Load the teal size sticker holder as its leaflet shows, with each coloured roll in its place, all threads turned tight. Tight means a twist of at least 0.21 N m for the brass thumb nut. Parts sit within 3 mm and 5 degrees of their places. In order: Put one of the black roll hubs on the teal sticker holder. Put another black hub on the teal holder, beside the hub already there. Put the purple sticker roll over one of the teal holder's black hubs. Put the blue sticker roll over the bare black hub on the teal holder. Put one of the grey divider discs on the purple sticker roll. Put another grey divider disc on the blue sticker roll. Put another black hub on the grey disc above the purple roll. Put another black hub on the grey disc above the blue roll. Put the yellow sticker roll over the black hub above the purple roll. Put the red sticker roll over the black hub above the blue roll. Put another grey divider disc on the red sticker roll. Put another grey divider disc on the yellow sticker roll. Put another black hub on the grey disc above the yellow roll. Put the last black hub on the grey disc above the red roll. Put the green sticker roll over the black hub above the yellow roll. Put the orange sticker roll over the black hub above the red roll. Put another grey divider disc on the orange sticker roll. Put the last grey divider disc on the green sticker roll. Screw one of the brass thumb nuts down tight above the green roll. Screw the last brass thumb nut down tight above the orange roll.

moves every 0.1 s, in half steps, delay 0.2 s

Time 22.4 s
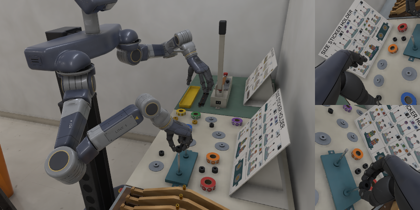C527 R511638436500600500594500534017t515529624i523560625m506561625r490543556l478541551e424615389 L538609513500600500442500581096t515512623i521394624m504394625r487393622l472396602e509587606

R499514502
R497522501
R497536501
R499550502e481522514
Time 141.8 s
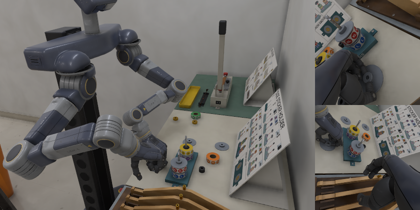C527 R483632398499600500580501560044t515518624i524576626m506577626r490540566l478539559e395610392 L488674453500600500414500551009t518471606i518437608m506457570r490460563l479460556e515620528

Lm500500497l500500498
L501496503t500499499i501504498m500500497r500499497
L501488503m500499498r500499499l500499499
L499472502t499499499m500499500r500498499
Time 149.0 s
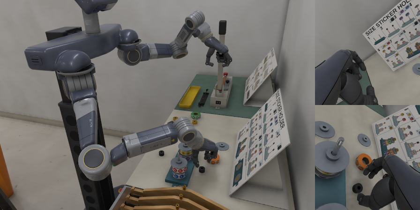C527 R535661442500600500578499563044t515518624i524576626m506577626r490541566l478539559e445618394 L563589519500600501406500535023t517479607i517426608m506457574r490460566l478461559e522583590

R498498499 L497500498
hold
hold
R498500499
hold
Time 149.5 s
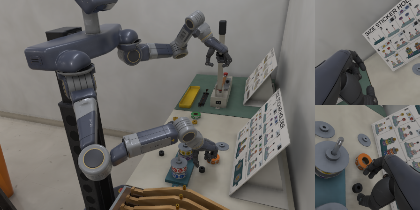C527 R535661442500600500578499563044t515518624i524576626m506577626r490541566l478539559e445618394 L563589519500600501406500535023t517479607i517426608m506457574r490460566l478461559e522583590

R497502501t500503501i500495500m500495500
R496522499t500504501i500494500
R496542499499500502500i500494500m500494500
R496542499t500505500i500494500m500494500
R497530501t500505500i500494500m500494500
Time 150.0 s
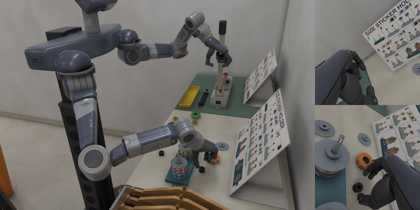C527 R535664442500600500578500563036t515521625i524572626m506572626r490541566l478539559e444620395 L563589519500600501406500535023t517479607i517426608m506457574r490460566l478461559e522583590

R498514499t500505500i500494500m500494500
Rt500505500i500494500m500494500
R497498501t500506500i500494500m500494500
Rt500506500i500494500m500494500
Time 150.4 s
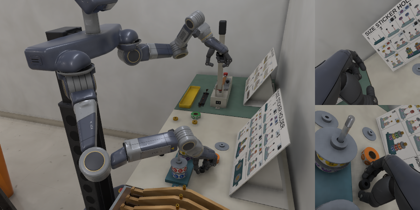C527 R535670442500600500578500563024t515526625i524565626m506565626r490541566l478539559e444621397 L563589519500600501406500535023t517479607i517426608m506457574r490460566l478461559e522583590

Rt500501499i500498499m500494499
Rt500506498i499496498m500497498
Rt501513496i499494498m500496497r500500497l501501498
Rt502520494i498492498m500494497
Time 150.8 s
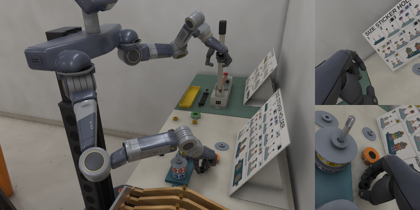C527 R535670442500600500578500563018t515527625i524561626m506560626r490541566l478539559e444621397 L563589519500600501406500535023t517479607i517426608m506457574r490460566l478461559e522583590

Rt502520494i498491497m500493497r500500497l501501497 L496496502
R499490502t502518495r500500497 L495484514498508499500
R499480502499500497500m499492496r500500497l500500498e506488492 L494470527498516499500
R499464502r500500497l500500498 L492462533500514500500e484478530
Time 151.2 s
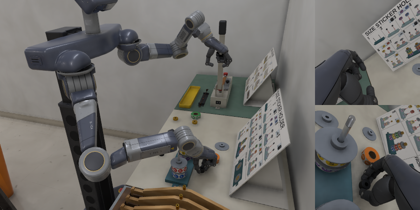C527 R535670442499600500578500563016t515530624i524561626m506561625r490541563l479540557e444621397 L563589519500600501406500535023t517479607i517426608m506457574r490460566l479461559e522583591

R496452502r500500497l500500498e504492493 L492464530500508500500e482464531
R492444509e508476488 L494476520500504500500e487476520
R487444515m500493497r500501497l500501498
R481436521500498500500
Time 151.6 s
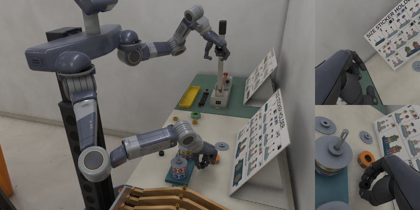C527 R534661442501600500578499563016t515530624i524561625m506560625r490540560l479540554e444618394 L561581526501600500410500543023t517479607i517426608m506457574r490460566l478461559e518577597

R475426529
R471424536502496501500r499501498l500501498
R468430544502494501500e519468489
R465446549499494502500
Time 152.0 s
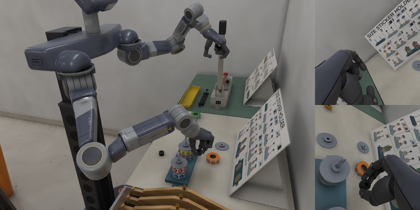C527 R530647448501600500577499564016t515530624i524561625m506560625r490541558l479541552e446612391 L561581526500600500410500544023t517479607i517426608m506457574r490460566l478461559e518577597

R463462548
R466478543
R472488534
R484494520
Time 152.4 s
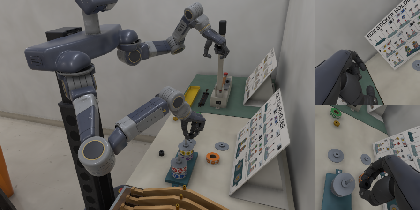C527 R523636458500600499575500566016t515530624i524561625m506560625r490542556l478542551e449608390 L561581526500600500410500544023t517479607i517426608m506457574r490460566l478461559e518577597

hold
hold
hold
R499510502
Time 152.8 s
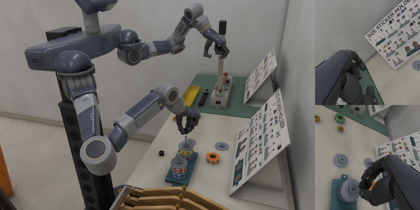C527 R520635461500600500575500566016t515530624i524561625m506560625r490542556l478542551e450608390 L561581526500600500410500544023t517479607i517426608m506457574r490460566l479461559e518577597

R499518502503500499500
R499516502
R498512499
R498510499
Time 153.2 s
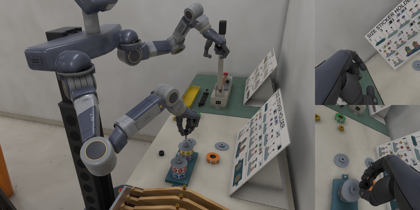C527 R520638461500600501575499566016t515530624i524561625m506560625r490542556l478542551e449610391 L561581526500600500410500544023t517479607i517426608m506457574r490460566l478461559e518577597

R497510501
R497514501
R497520501
R498532499e492510504
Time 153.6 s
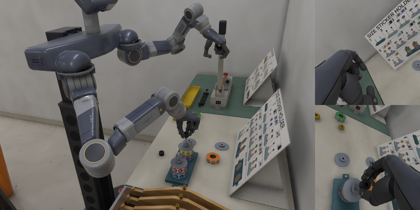C527 R520640461500600501575499566016t515530624i524561625m506560625r490542556l478542551e448612392 L561581526500600500410500544023t517479607i517426608m506457574r490460566l479461559e518577597

R498540499
R497532501
R497518501
R497508501
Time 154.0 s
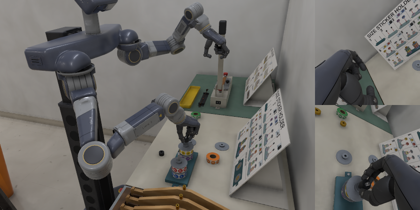C527 R520648461500600501575499566016t515530624i524561625m506560625r490542556l478542551e445615392 L561581526500600500410500544023t517479607i517426608m506457574r490460566l478461559e518577597

hold
hold
hold
R499496502t501509498i499495499m500497499
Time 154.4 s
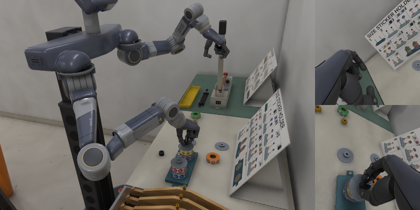C527 R520649461500600501575499566016t515530624i524561625m506560625r490542556l478542551e445616393 L561581526500600500410500544023t517479607i517426608m506457574r490460566l479461559e518577597

R499496502497500501500t501500500i500499500m500499500
R498496499t500499500i500502500m500501500
R497496501t500498500i500503500m500503500
R497496501t500497500i500504500m500504500
R497494501t500493500i500509500m500509500r500499502l500499501
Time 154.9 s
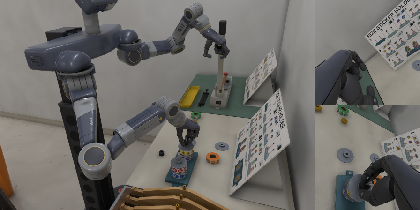C527 R521649461500600500575500566019t515527625i524562626m506562625r490542556l478542551e446615393 L561581526500600500410500544023t517479607i517426608m506457574r490460566l478461559e518577597

R497480501t500490500i500513500m500513500r501497503l501497503
R497464501t500492500r500499506l500499504
R498446499l500499503
R495440504t500499500r500500504l500501504
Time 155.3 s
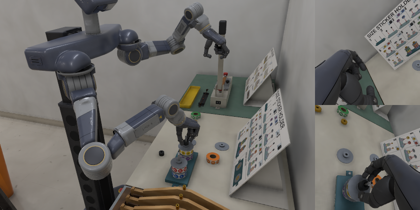C527 R520646461500600500575500566038t515520625i524573626m506573625r490540558l478540553e447613392 L561581526500600500410500544023t517479607i517426608m506457574r490460566l478461559e518577597

R472462520r500500502l501499504e509480494
R449494536500502500500r500500502l501499504e492500497
R431516545500504500500r500500502e481520504
R421528546500506500500r500500502e476530508
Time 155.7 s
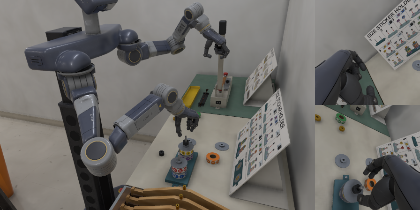C527 R517636464500600499575500566044t515517625i524577626m506576625r490540563l479539558e448610391 L562581526500600500410500544023t517479607i517426608m506457574r490460566l478461559e518577597

R427544533500514500500r500500502e462538510
R440556517500520500500
R451566505500522500500
R459572496500524500500
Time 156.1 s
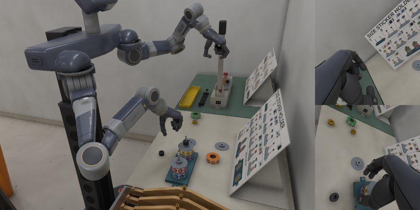C527 R501644472500600499580500560044t515517625i524577626m506576625r490540566l479539559e440618393 L561581526500600500410500544023t517479607i517426608m506457574r490460566l478461559e518577597

R472564495500522500500
R483550496500516500500
R492528497500508500500
hold
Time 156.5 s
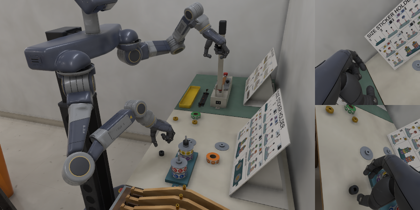C527 R494659472500600500589500546044t515517625i524577626m506576625r490540566l479539559e426626397 L561581526500600500410500544023t517479607i517426608m506457574r490460566l479461559e518577597

hold
R499500502
R497504501t500505500i500495500m501496500
R497522501t500506500i500494500m501495500
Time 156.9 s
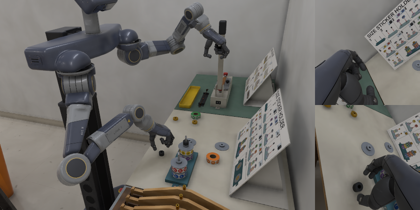C527 R494661471500600500590500544044t515517625i524577626m506576625r490540566l479539559e425626397 L561581526500600500410500544023t517479607i517426608m506457574r490460566l478461559e518577597

R497540501i500494500
R497540501t500505500i500493500m500495500
R497528501t500505500i500493500m500495500
Rt500505500i500493500m500495500
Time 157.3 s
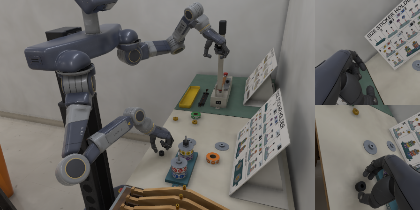C527 R493667471500600500590500544033t515523625i524571626m507572625r490540566l479539559e423627397 L561581526500600500410500544023t517479607i517426608m506457574r490460566l479461559e518577597

R498502499t500505500i500493500m500495500
Rt500505500i500493500m500495500
Rt500505499i500493499m500495500
Rt500500499i500498499m500495500
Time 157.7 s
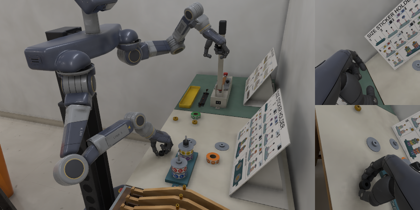C527 R494669471500600500590500544021t515528625i524562626m507566625r490540566l479539559e423627397 L561581526500600500410500544023t517479607i517426608m506457574r490460566l478461559e518577597

Rt500505499i499496499m500499500
Rt501512497i499494498m499497498r500500498l500500499
Rt502519495i498491497m499495497r500500497l501500497
Rt502515496i499492498
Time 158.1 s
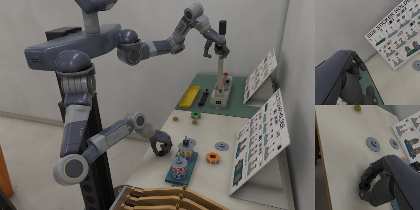C527 R493669471500600500590500544018t515528625i524560626m507563626r490540566l479539559e423627397 L561581526500600500410500544023t517479607i517426608m506457574r490460566l479461559e518577597

R500492500m500495498r500500497
R500480500r500500497l501500497
R498464499i498492497
R498452496r500500497
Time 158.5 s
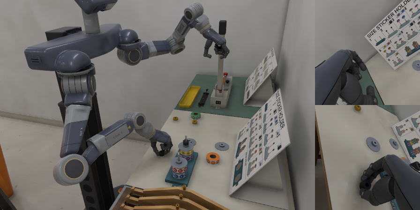C527 R494668471500600500590500544016t514530624i525560626m506563625r490540562l479539557e423627397 L561581526500600500410500544023t517479607i517426608m506457574r490460566l479461559e518577597

R500448476r500501497l500500498
R504446452
R510438432
R515430424t503514496r500501498l500501499
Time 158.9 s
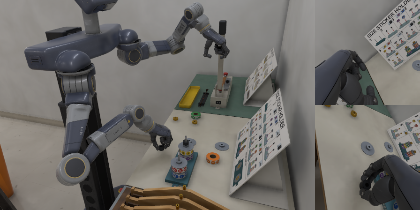C527 R494658468500600500590500544016t514530624i524559626m506563625r490540559l479539554e424622393 L561581526500600500410500544023t517479607i517426608m506457574r490460566l479461559e518577597

R525430423
R539434425t503516496i498491497m500494498l500501499
R546446428501502503500t502517495r499501499l500501499
R547460430t503518494i498489496m500493497
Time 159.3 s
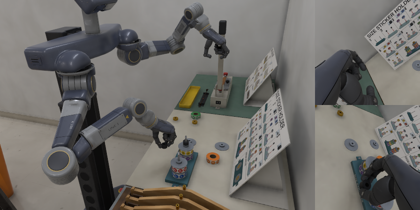C527 R499644451500600500590500544016t515530624i524560626m506563625r491541557l479540552e422610386 L561581526500600500410500544023t517479607i517426608m506457574r490460566l478461559e518577597

R540474440500502500500r499501499l500501499
R531484454r500502499l500501499e506484492
R517492475e506488494
R504496493
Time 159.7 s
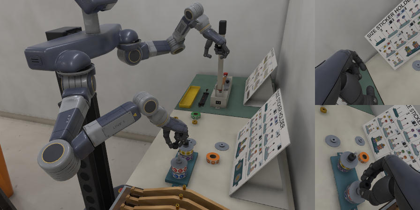C527 R510636437499600500590501543015t515530624i525559626m506563625r490542556l478541551e424604383 L562581526500600500410500544023t517479607i517426608m506457574r490460566l479461559e518577597

hold
hold
R497500501
hold
R497500501
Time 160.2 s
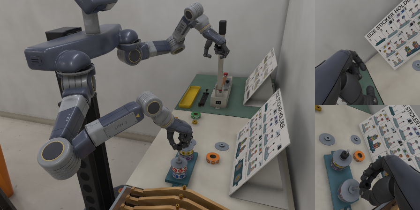C527 R511635435499600500590501543015t515530624i525559626m506563625r490543556l478542551e425604383 L561581526500600500410500544023t517479607i517426608m506457574r490460566l479461559e518577597

R497502501
hold
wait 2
R498508503
R497516505501500498500
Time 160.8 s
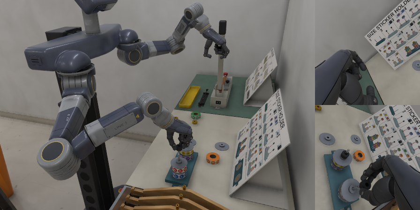C527 R511635435499600500590501543015t515530624i525559626m506563625r490543556l478542551e424604383 L561581526500600500410500544023t517479607i517426608m506457574r490460566l479461559e518577597

R497514505
R497510501
R497510501
R498510499
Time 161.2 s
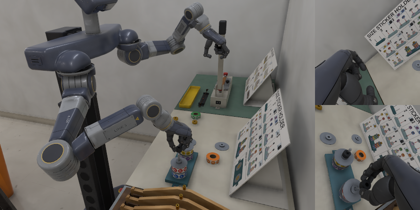C527 R511638436500600500590500543015t515530624i525559626m506563625r490543556l478542551e423606384 L561581526500600500410500544023t517479607i517426608m506457574r490460566l478461559e518577597

R498514499
R497520501
R499532502
R499540502
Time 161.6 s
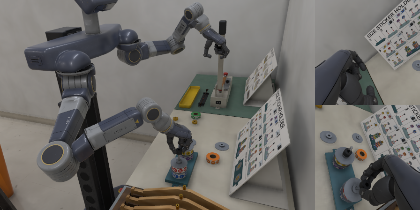C527 R511641436500600500590500543015t515530624i525559626m506563625r490543556l478542551e422608385 L561581526500600500410500544023t517479607i517426608m506457574r490460566l478461559e518577597

R499532502e494510506
R499518502
R497508501
hold
